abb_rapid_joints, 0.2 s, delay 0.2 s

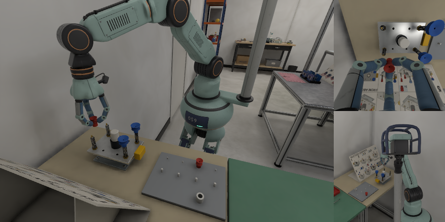R joints 16 38 64 3 70 -91, 584 -164 178, 0 1 -100, 26 96 1, 17, tips 0 -16 144, 14 8 144, -15 8 144. Torso joints 278. Base. Camera 839 289 469, -74 -47 -48, -55 84 2
MoveAbsJ [15.8,37.8,64.4,2.5,70.5,-91.2], vmax, fine, tool0;
g_MoveTo 16.8;
Set_thumb [0.0,-16.2,144.2];
Set_index [14.0,7.6,144.0];
Set_middle [-15.1,7.9,144.4];
Set_torso [277.8];
Set_base [0.0,0.0,0.0];

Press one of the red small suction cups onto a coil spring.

MoveAbsJ [17.0,42.1,61.4,2.5,68.9,-92.4], vmax, fine, tool0;
g_MoveTo 16.2;
Set_thumb [0.0,9.2,128.1];
Set_index [-17.7,-10.5,117.7];
Set_middle [16.5,-9.6,119.5];
Set_base [-0.1,0.2,0.0];
